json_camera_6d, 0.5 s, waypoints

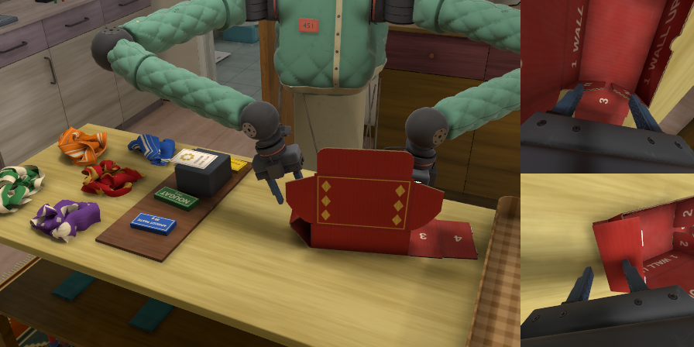R 76 53 1307, 37 82 43, 91 -23 -34, 52. L 340 80 1265, -7 85 53, 18 -51 84, 81. Base. Camera 825, -4 -85 -52
{"right": {"position": [0.076, 0.053, 1.307], "rotation": [0.182, -0.516, 0.837, 0.910, -0.234, -0.342], "gripper": 0.052}, "left": {"position": [0.340, 0.080, 1.265], "rotation": [-0.981, -0.151, 0.118, 0.179, -0.508, 0.842], "gripper": 0.081}, "base": [0.000, 0.000, 0.000]}

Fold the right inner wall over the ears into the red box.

{"right": {"position": [0.143, 0.079, 1.305], "rotation": [0.209, -0.421, 0.883, 0.935, -0.179, -0.306], "gripper": 0.044}, "left": {"position": [0.343, 0.097, 1.277], "rotation": [-0.982, -0.144, 0.123, 0.181, -0.517, 0.837], "gripper": 0.082}, "base": [0.000, 0.000, 0.000]}
